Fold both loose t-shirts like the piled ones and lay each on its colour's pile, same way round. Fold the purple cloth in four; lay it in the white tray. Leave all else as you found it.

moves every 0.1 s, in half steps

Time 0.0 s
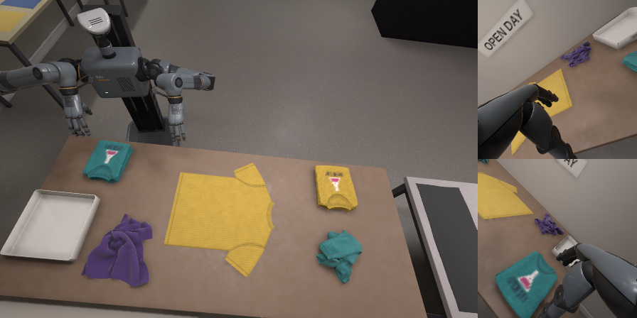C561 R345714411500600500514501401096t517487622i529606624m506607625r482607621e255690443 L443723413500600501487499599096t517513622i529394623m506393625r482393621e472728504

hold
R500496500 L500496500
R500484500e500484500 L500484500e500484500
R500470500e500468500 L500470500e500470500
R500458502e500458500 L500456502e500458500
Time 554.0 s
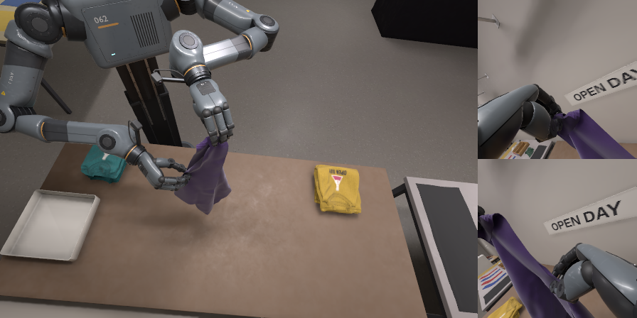C561 R471657323587546518520500402003t517538622i524557624m506557624r487553621e338645361 L495615327526585454458553574000t516455620i525442624m506442623r487446621e529612435

R487530494
R486530496
R486530496
R487530494500498500500
R487530494
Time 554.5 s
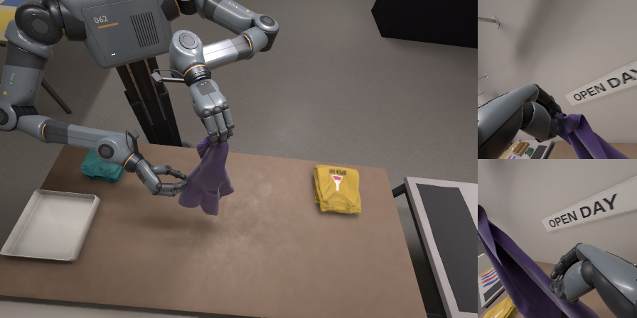C561 R467664322587545519522500402002t517538622i524556624m506557624r487553621e336648365 L495615327526585454458553574000t516455620i525441624m506442623r487446621e529612435

R487530494500498500500
R486528496
R486528496t499498501i500501501m500498500r500497500
R490524497500498500500t499501501i500498501m500495500r500498500
R494518499i500497501
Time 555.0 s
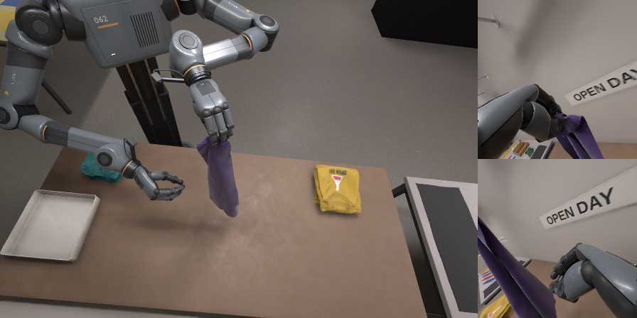C561 R464672320587545521523500403001t516538623i524556625m506554625r487551621e334650368 L495615327526585454459553574000t516455620i525441624m506442623r487446621e529612435

Rt500503501i500495500m500496500
R498502500t500504500
Rt501503499i500497499
R500500500t501504499i500496499m500498500
Rt501504499m500498499
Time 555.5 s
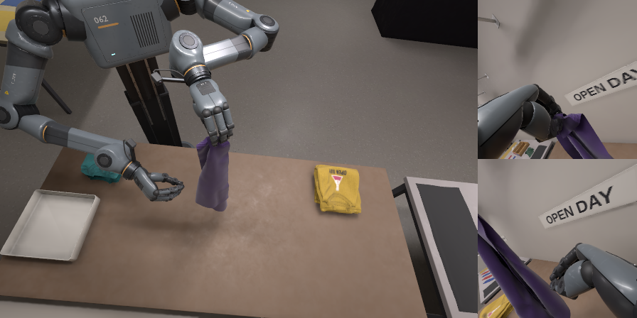C561 R464673320587545521523500403000t517540623i524552625m506551625r487551621e334650369 L495615327526585454458553574000t516455620i525441624m506442623r487446621e529612435

hold
hold
hold
hold
hold
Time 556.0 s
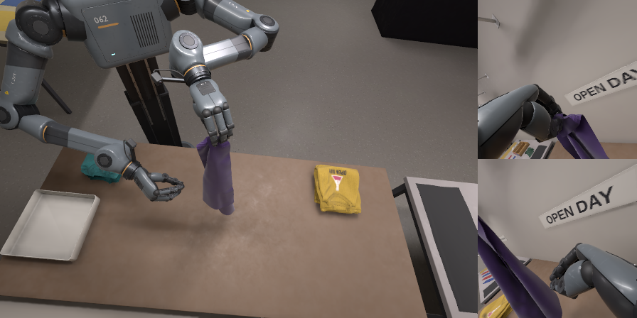C561 R464673320587545521523500403000t517541624i524552625m506551624r487551621e334650369 L495615327526585454458553574000t516455620i525441624m506442623r487446621e529612435

hold
hold
hold
hold
hold
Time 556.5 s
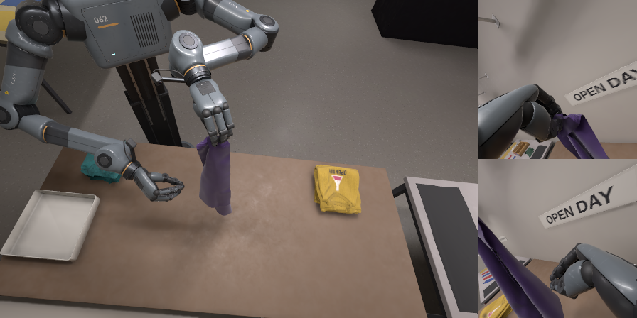C561 R464673320587545521523500403000t517541624i524552625m506551624r487551621e334650369 L495615327526585454458553574000t516455620i525441624m506442623r487446621e529612435

hold
hold
hold
hold
hold
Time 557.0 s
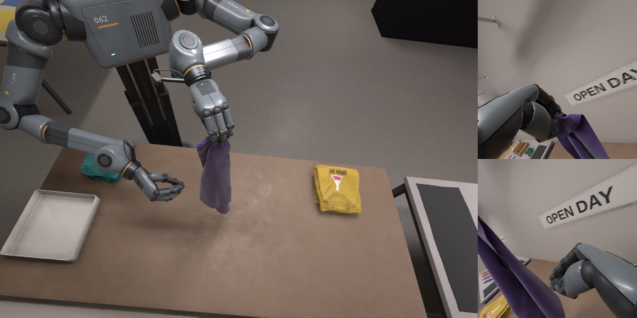C561 R464673320587545521523500403000t517541624i524552625m506551624r487551621e334650369 L495615327526585454458553574000t516455620i525441624m506442623r487446621e529612435

hold
hold
hold
hold
hold
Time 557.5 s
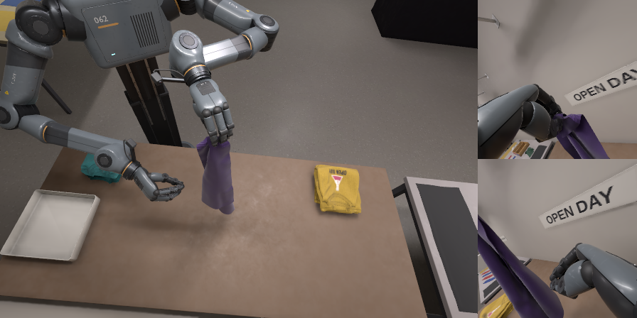C561 R464673320587545521523500403000t517541624i524552625m506551624r487551621e334650369 L495615327526585454458553574000t516455620i525441624m506442623r487446621e529612435

hold
hold
hold
hold
hold
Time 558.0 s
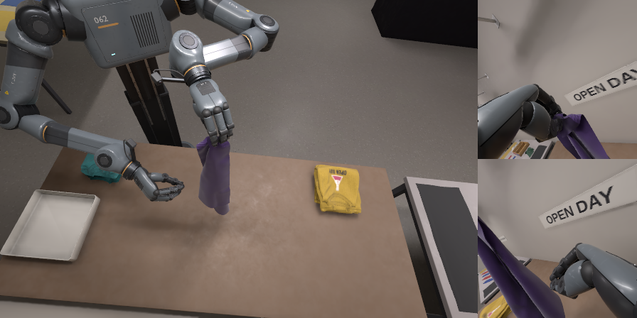C561 R464673320587545521523500403000t517541624i524552625m506551624r487551621e334650369 L495615327526585454458553574000t516455620i525441624m506442623r487446621e529612435

hold
hold
hold
hold
hold
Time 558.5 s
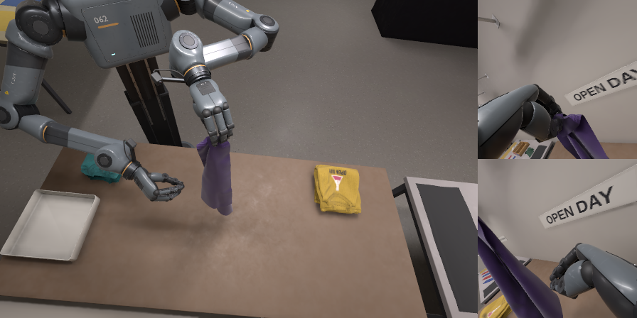C561 R464673320587545521523500403000t517541624i524552625m506551624r487551621e334650369 L495615327526585454458553574000t516455620i525442624m506442623r487446621e529612435

hold
hold
hold
hold
hold
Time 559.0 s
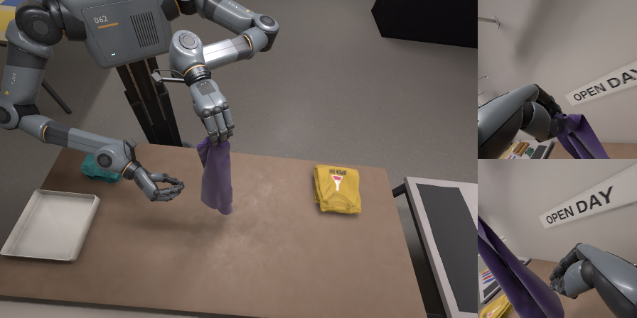C561 R464673320587545521523500403000t517541624i524552625m506551624r487551621e334650369 L495615327526585454458553574000t516455620i525441624m506442623r487446621e529612435

hold
hold
hold
hold
hold
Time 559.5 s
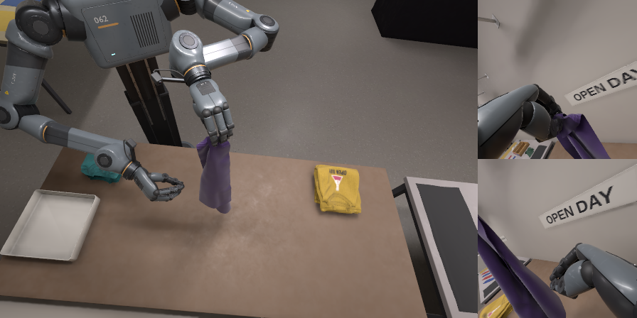C561 R464673320587545521523500403000t517541624i524552625m506551624r487551621e334650369 L495615327526585454458553574000t516455620i525441624m506442623r487446621e529612435

hold
hold
hold
hold
hold
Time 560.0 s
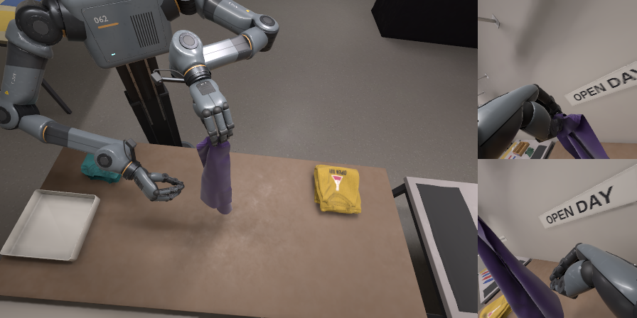C561 R464673320587545521523500403000t517541624i524552625m506551624r487551621e334650369 L495615327526585454458553574000t516455620i525442624m506442623r487446621e529612435

hold
hold
hold
hold
hold
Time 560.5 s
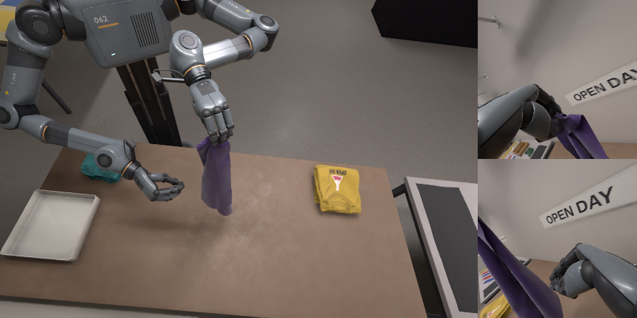C561 R464673320587545521523500403000t517541624i524552625m506551624r487551621e334650369 L495615327526585454458553574000t516455620i525441624m506442623r487446621e529612435

hold
hold
hold
hold
hold
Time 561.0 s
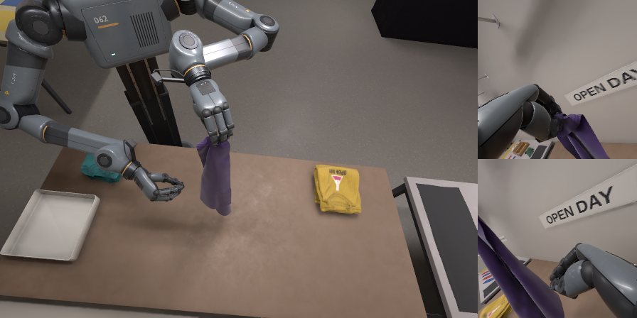C561 R464673320587545521523500403000t517541624i524552625m506551624r487551621e334650369 L495615327526585454458553574000t516455620i525441624m506442623r487446621e529612435

hold
hold
hold
hold
hold
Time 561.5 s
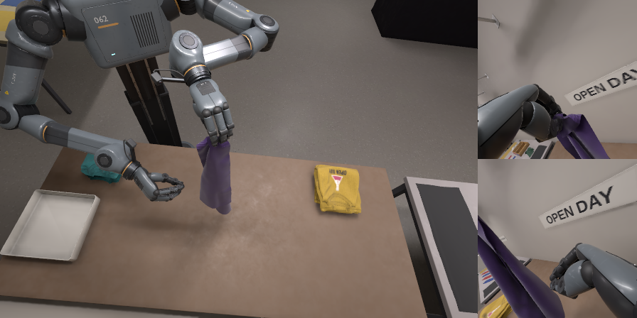C561 R464673320587545521523500403000t517541624i524552625m506551624r487551621e334650369 L495615327526585454458553574000t516455620i525441624m506442623r487446621e529612435

hold
hold
hold
hold
hold
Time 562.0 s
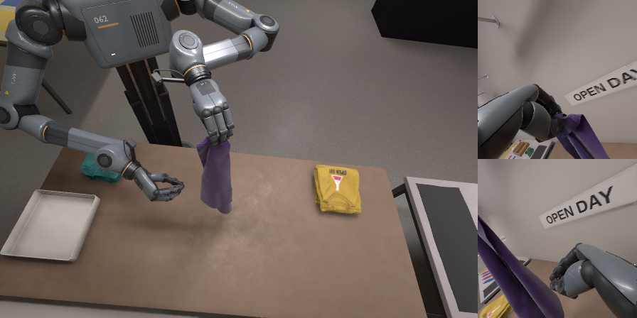C561 R464673320587545521523500403000t517541624i524552625m506551624r487551621e334650369 L495615327526585454458553574000t516455620i525441624m506442623r487446621e529612435

hold
hold
hold
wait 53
R498500500
R496502500500498500500 L499500506500506500500
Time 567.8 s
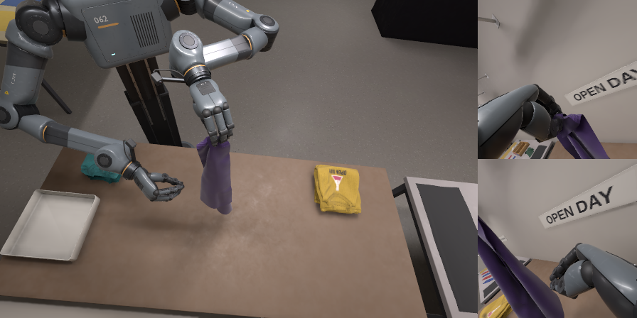C561 R464673320587545521523500403000t517541624i524552625m506551624r487551621e334650369 L495615327526585454458553574000t516455620i525441624m506442623r487446621e529612435

R492504497500496500500 L497498510500512500500
R489508495500494498500t500502499i500499499m500501500r500502500 L496498516500518500500
R487512492500490498500t500500499i500501499m500503500r500503500 L496498520502522500500
R485514492500490498500t500496500i501507501m500506500r499506500 L495500522502524500500
R485512490502490498500t500498500i500503500m500504500r500503500 L494498519500526500500
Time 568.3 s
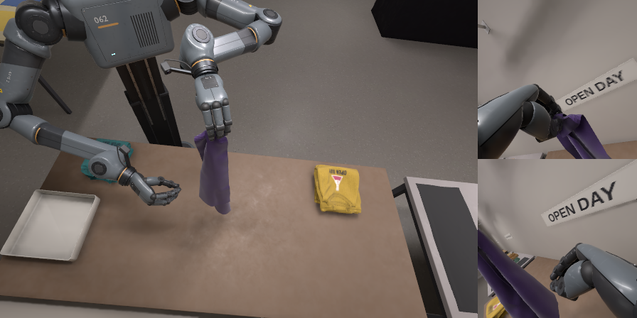C561 R460676319586544528531500405000t516539623i524556625m506555624r487555621e332646367 L494615332517585451473552581000t517455620i525441624m506442623r487446621e533611444

R485514492502490498500t500496500i500504500m500504500r500504500 L494498517500526500500
R485512490500490498500m500503500r500503500 L496498518502524500500
R485512494500490498500t500497500i500503500r500503500 L496500520502524500500e511476546
R485510492500490498500t500497500i500503500m500503500r500503500 L494500519502526500500e509474543
R486512496500490498500i500502500 L494500519502526500500
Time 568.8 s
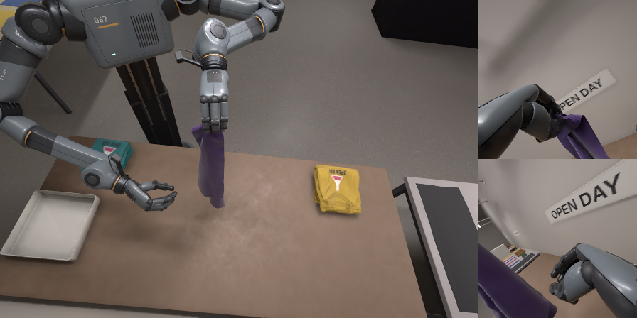C561 R456680317583542536539500408008t516534623i525559625m506559624r486560621e330640363 L492615337505586450493551586000t517455620i525441624m506442623r487446621e536607456

R487512494500492500500t500498500i500502500r500502500 L494500517502526500500
R489512495502492498500 L496500516502526500500
R489514495502490498500t500498500i500502500m500502500r500501500 L496500516502526498500
R488512497500490498500i500501500r500501500 L494500515502526500500
R488510497500490498500t501498500i500501500r500502500 L492500515502524500500
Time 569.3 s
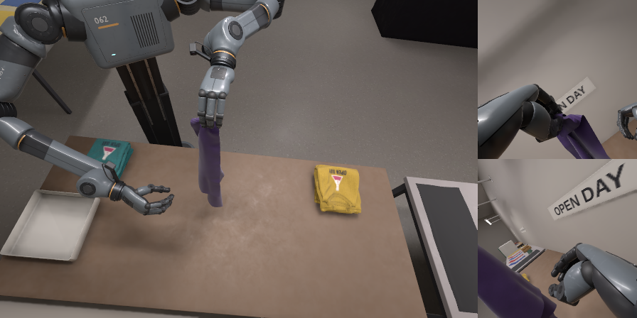C561 R453683316581540543547500412013t516532623i525562625m506562624r486562621e330636359 L490615341493587451514549586000t517455620i525441624m506442623r487446621e536600465

R488510497500490498500i500501500 L492500517502524500500
R490512497500490500500t500498500i500502500m500502500 L494500515502526500500
R490512497502490500500r500501500 L494500515502526500500
R492510497502490498500i500502500r500502500 L494500513502526500500
R492512497500490498500r500501500 L494500513502524500500
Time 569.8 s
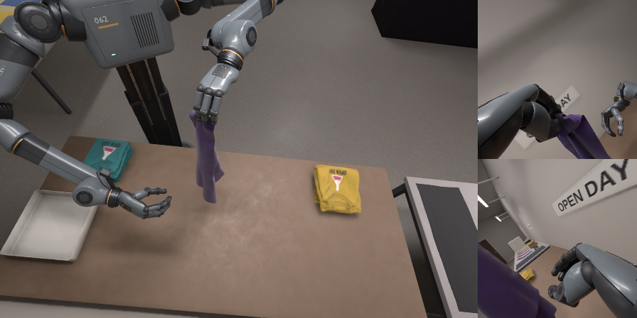C561 R451686316577539550555500416017t517530623i525564625m506564624r486564621e332633356 L489615345483588455532548582000t517455620i525441624m506442623r487446621e536592470

R492512499500490498500t500499500m500501500r500502500 L494500513502524500500
R492512499500490498500i500501500r500501500 L494500513502526498500
R494510499500490498500t500498500m500502500r500501500 L494500513502526498500
R496510500502492498500 L494500513502526498500e501506488
R496510500502492500500 L495500511502524498500
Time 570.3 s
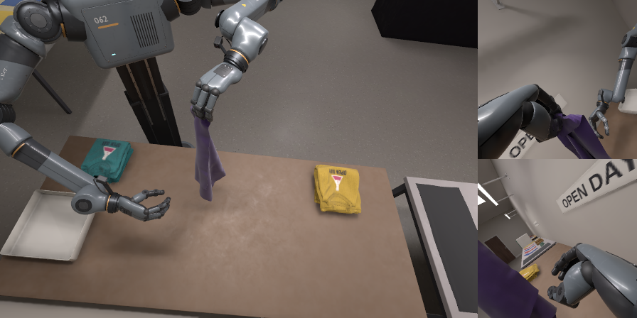C561 R449689316573537558562500422021t517528623i525565625m506566624r486566621e335632354 L487615349474588462552547571000t517455620i525441624m506442623r487446621e536591469

L495498507502516500500
R498502500500498500500
R498500502
hold
hold
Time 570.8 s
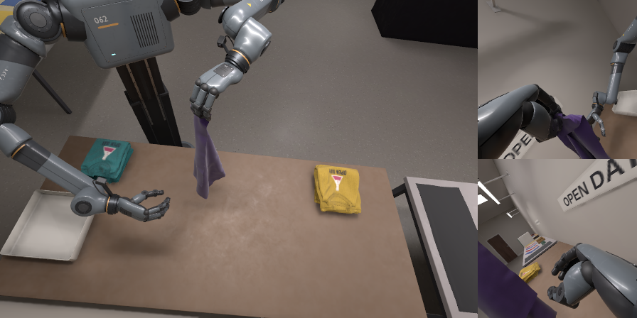C561 R448689316572537559564500423021t516528623i525565625m506566624r486566621e336632353 L486615349472589464555546569000t516455620i525441624m506442623r487446621e536592468

hold
hold
hold
R498504502500496498500i500501500 L498500504500510498500
R496510502502492498500t500499500r500501500 L495498509500520498500
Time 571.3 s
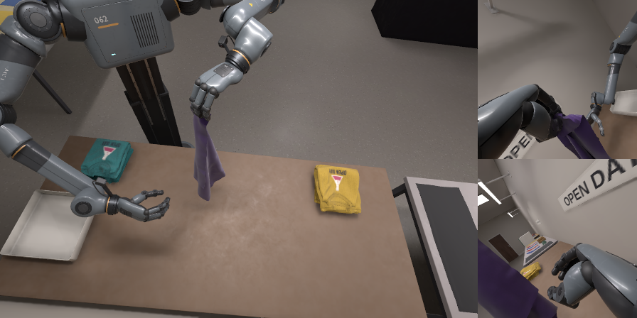C561 R448690316571536560564500424021t516528623i525565625m506566624r486566621e337632353 L486615350471589465557546568000t516455620i525441624m506442623r487446621e536593467

R496512502502492498500 L495498511500526498500
R498510502502492498500i500501500m500501500r500501500 L495500511500526498500
R496510504502490498500 L495500509500526498500
R496510504502490498500r500501500 L493498509500526498500
R495510505502492498500 L493498511502524498500
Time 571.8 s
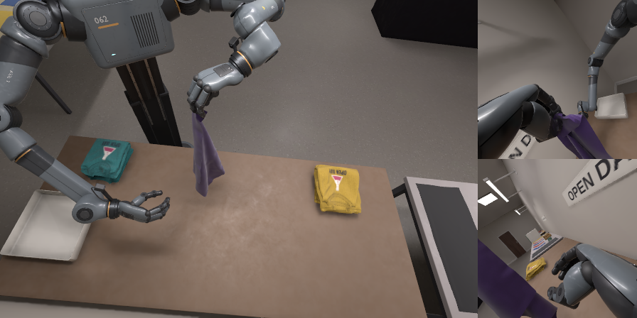C561 R447693317566533567571500430023t516527623i525567625m506567624r486567621e341633351 L484615353465590473574544551000t516455620i525441624m506442623r487446621e536598462

R495510505502492498500t500499500i500501500m500501500 L493498511502524498500
R495510505502490498500 L493498509502526498500e499506472
R497512506502490498500r500501500 L493500509500526498500
R497510506502492500500 L495500509500524496500
R497510508502492500500t500499500i500501500m500501500 L495500509502524496500
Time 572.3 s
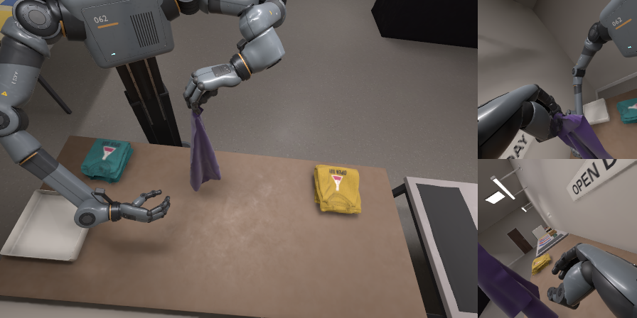C561 R446696319561531573577501436025t516526623i525568625m506568624r486568621e345634351 L482615356462591483585542533000t516455620i525441624m506442623r487446621e536601455

R497510508500492498500 L493498509502526498500
R497510510502490498500r500501500 L491500509500526498500
R499510510502490498500 L491500507500524498500
R499510508502492498500t501499500i500501500 L493498507502524498500
R499510510502492498500 L493500507502526498500
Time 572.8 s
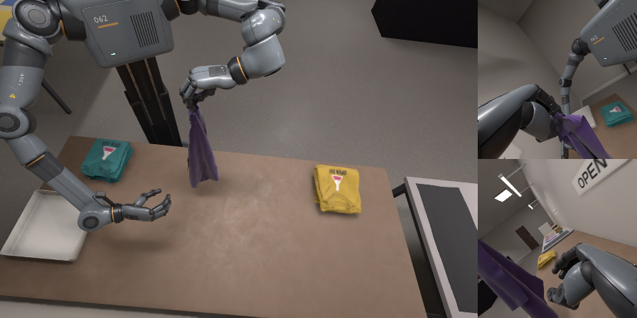C561 R445699321555529578582500442027t517525623i526569625m506569624r485569621e350636350 L480615358460592493591540512000t516455620i525441624m506442623r487446621e534603446

R499510510502490498500t500499500m500501500r500501500 L491500507500526498500
R499510510502490498500 L491500507500526496500
R501508512502492498500t500499500 L491500507500524496500
R501508512502492498500 L491498507502524498500
R501510512500490498500 L491498507502524498500e489494471
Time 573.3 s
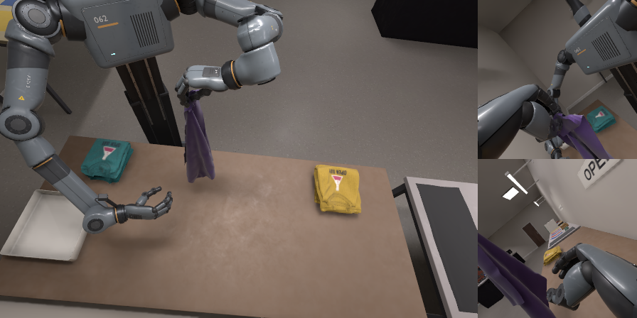C561 R445701324549526583586500449029t517524623i526569625m506569624r485570621e355639351 L477615361462592503592538491000t516455620i525441624m506442623r487446621e531604437

R501508510500492500500 L493500505500520498500
R501506508502496500500 L496500504500514498500
R500502504 L496500502500508498500
R500500502500498500500
L500498502500500500500
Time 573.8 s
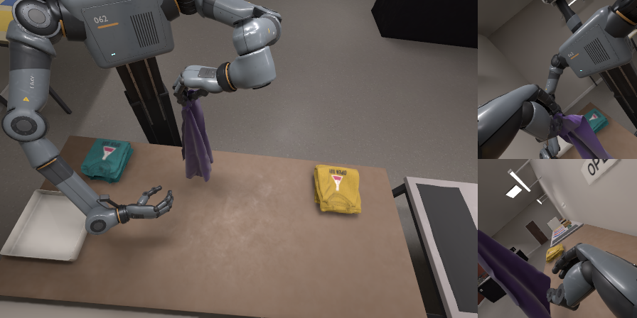C561 R445702326546526585588500452029t517524623i526569625m506569624r485570621e357640351 L476615361464593507591537483000t516455620i525441624m506442623r487446621e529603433

hold
hold
hold
hold
hold
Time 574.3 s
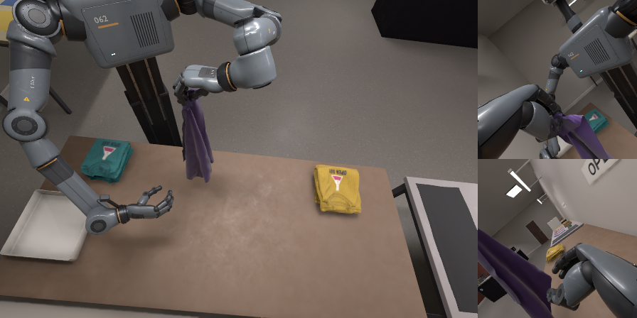C561 R445702326546526585588500453029t517524623i526569625m506569624r485570621e357640351 L476615361463593507591537483000t516455620i525441624m506442623r487446621e529603433

hold
hold
hold
hold
hold
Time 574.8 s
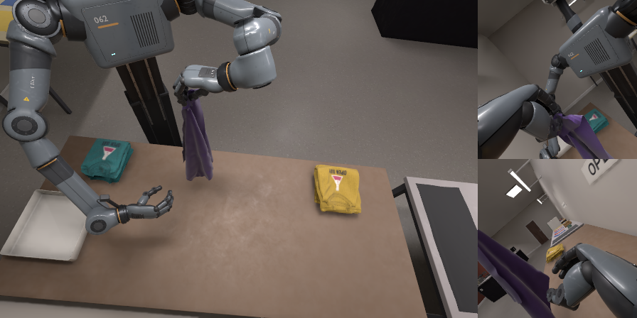C561 R445702326546526585588500453029t517524623i526569625m506569624r485570621e357640351 L476615361464593507591537483000t516455620i525441624m506442623r487446621e530603433

hold
hold
hold
hold
hold
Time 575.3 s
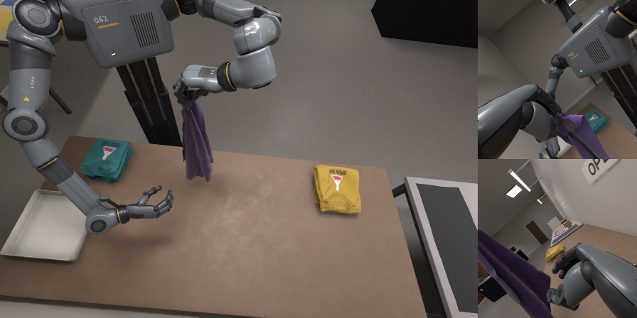C561 R445702326546526585588500453029t517524623i526569625m506569624r485570621e357640351 L476615361464593507591537483000t516455620i525441624m506442623r487446621e530603433

hold
hold
hold
hold
hold
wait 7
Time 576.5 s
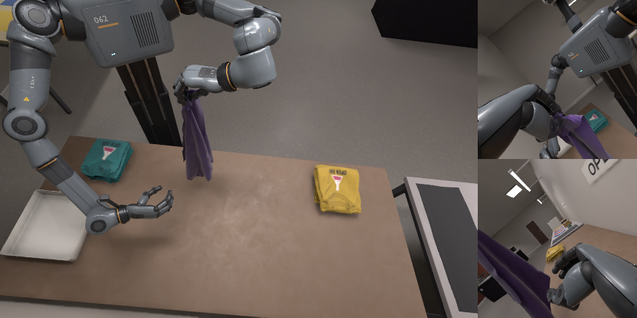C561 R445702326546526585588500453029t517524623i526569625m506569624r485570621e357640351 L476615361464593507591537483000t516455620i525441624m506442623r487446621e530603433

R501500512502504498500
R501500524502506498500
R502502538502510496500
R505500547504512496500r500499500
R504500553506512497500t500503500i500498500m500499500
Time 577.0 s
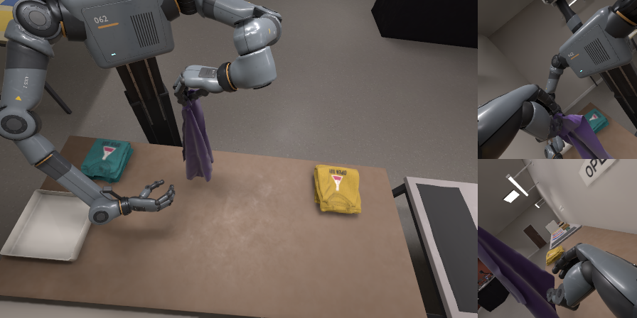C561 R446702333552523582585500447029t517524623i526569625m506569624r485570621e349640353 L476615361463593507591537483000t516455620i525441624m506442623r487446621e530603433

R506498551504512496500t500501500i500499500
R506500551504514496500t500502500i500498500
R506500551507514495500t500499500i500499500m500501500
R506500553507512495500i500501500m500499500
R506500551504512496500i500501500
